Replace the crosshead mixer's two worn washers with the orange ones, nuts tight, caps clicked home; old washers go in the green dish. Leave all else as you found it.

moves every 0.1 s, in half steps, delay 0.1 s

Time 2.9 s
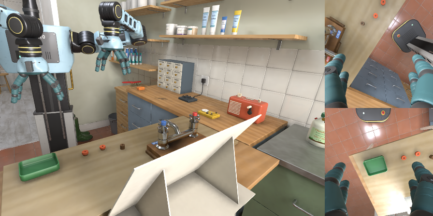C520 R396546398500600500593500536112t519434631i519566631m481566631r481434631e324469415 L449527442499600500406499534112t519566631i519434631m481434631r481566631e466489515

hold
hold
hold
hold
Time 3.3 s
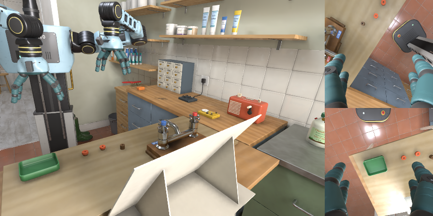C520 R396546398500600500593500536112t519434631i519566631m481566631r481434631e324469415 L449527442500600500406500534112t519566631i519434631m481434631r481566631e466489515

L495498504
L493496504
hold
hold
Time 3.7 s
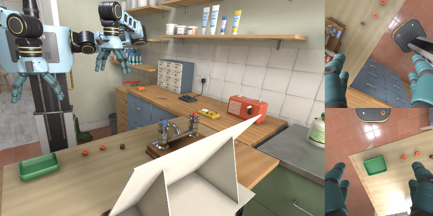C520 R396546398500600500593500536112t519434631i519566631m481566631r481434631e324469415 L449527443500600500406500534112t519566631i519434631m481434631r481566631e466489515

hold
hold
B500501501
B502505504
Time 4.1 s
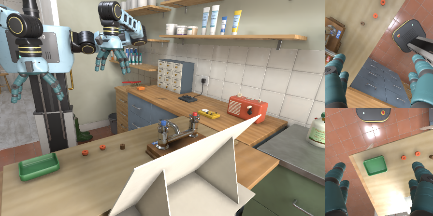C520 R396546398500600500593500536112t519434631i519566631m481566631r481434631e324469415 L449526443500600500406500534112t519566631i519434631m481434631r481566631e466489515

B505512508
B508521514
B510529519
B512536524
